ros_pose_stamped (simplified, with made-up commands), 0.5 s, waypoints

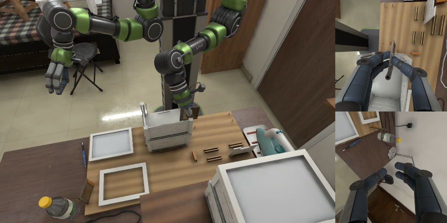R 324 -565 387, 71 -35 -60, 64 -1 77, 17, tips 0 -18 145, 12 16 146, -12 16 147. L 410 -103 252, -13 34 -93, 99 -3 -15, 0, tips 0 6 143, 12 -6 146, -12 -6 146. Base. Camera 833 -278 842, -59 12 -80, 21 98 -1
right_pose: {position: {x: 0.3239, y: -0.5649, z: 0.3873}, orientation: {x: 0.687, y: 0.574, z: 0.180, w: 0.408}}
right_gripper: {position: 0.0172}
right_thumb: {thumb_x: 0.0000, thumb_y: -0.0178, thumb_z: 0.1452}
right_index: {index_x: 0.0115, index_y: 0.0165, index_z: 0.1465}
right_middle: {middle_x: -0.0115, middle_y: 0.0165, middle_z: 0.1466}
left_pose: {position: {x: 0.4100, y: -0.1027, z: 0.2522}, orientation: {x: -0.715, y: -0.673, z: -0.072, w: 0.173}}
left_gripper: {position: 0.0000}
left_thumb: {thumb_x: 0.0000, thumb_y: 0.0062, thumb_z: 0.1435}
left_index: {index_x: 0.0115, index_y: -0.0060, index_z: 0.1458}
left_middle: {middle_x: -0.0115, middle_y: -0.0058, middle_z: 0.1461}
base: {forward: 0.0000, left: 0.0000, turn_left: 0.000}

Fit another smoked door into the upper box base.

right_pose: {position: {x: 0.3242, y: -0.5651, z: 0.3871}, orientation: {x: 0.687, y: 0.574, z: 0.180, w: 0.408}}
right_thumb: {thumb_x: 0.0000, thumb_y: -0.0179, thumb_z: 0.1452}
right_index: {index_x: 0.0115, index_y: 0.0169, index_z: 0.1464}
right_middle: {middle_x: -0.0115, middle_y: 0.0168, middle_z: 0.1465}
left_pose: {position: {x: 0.3236, y: -0.2423, z: 0.3260}, orientation: {x: -0.689, y: -0.699, z: -0.066, w: 0.180}}
left_gripper: {position: 0.0004}
left_thumb: {thumb_x: 0.0000, thumb_y: -0.0228, thumb_z: 0.1230}
left_index: {index_x: 0.0115, index_y: 0.0207, index_z: 0.1301}
left_middle: {middle_x: -0.0115, middle_y: 0.0218, middle_z: 0.1295}
base: {forward: 0.0000, left: -0.0002, turn_left: 0.000}
